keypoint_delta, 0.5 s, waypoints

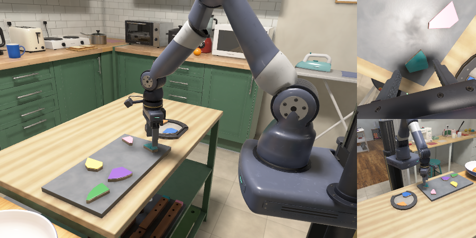R -74 443 835, -1 100 0, -35 0 94, 67. Base. Camera 1306, 2 40 92, 100 -6 0

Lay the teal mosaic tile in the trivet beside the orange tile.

R500525501487500537514500461 B500500500
